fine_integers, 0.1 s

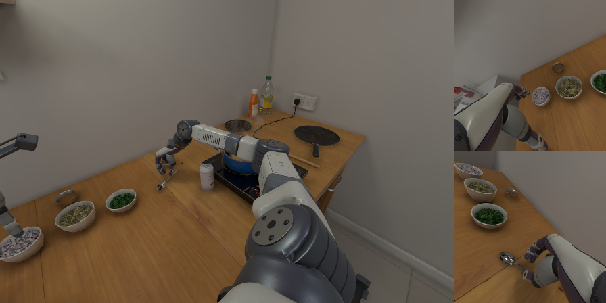R 592 -500 848, -4 17 -98, 98 20 0, 18, tips 15 30 125, 23 64 125, 7 63 125, -10 40 66, -21 39 60. L 619 -84 1012, 0 0 -100, -100 0 0, 96, tips 15 12 123, 21 -106 124, 4 -106 125, -13 -107 122, -28 -104 102. Base. Head -63 33. Camera 90 -79 1343, 38 -75 -55, -89 -46 0
59177,-49989,84817,-18957,-23249,-1632,1846,1500,3005,12455,2347,6371,12515,666,6331,12506,-1021,4011,6616,-2146,3926,5990,61925,-8359,101192,22221,-22196,-2,9600,1508,1197,12309,2108,-10568,12423,400,-10622,12529,-1252,-10687,12155,-2814,-10439,10221,0,0,0,-10980,5774

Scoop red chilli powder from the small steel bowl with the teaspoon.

59285,-49921,84699,-18957,-23249,-1632,1814,1485,3018,12454,2407,6334,12504,665,6349,12513,-1029,4012,6593,-2158,3854,5943,61943,-8348,101179,22216,-22197,0,9600,1508,1197,12309,2108,-10568,12423,400,-10622,12529,-1252,-10688,12155,-2814,-10439,10221,7,5,1,-10974,5772
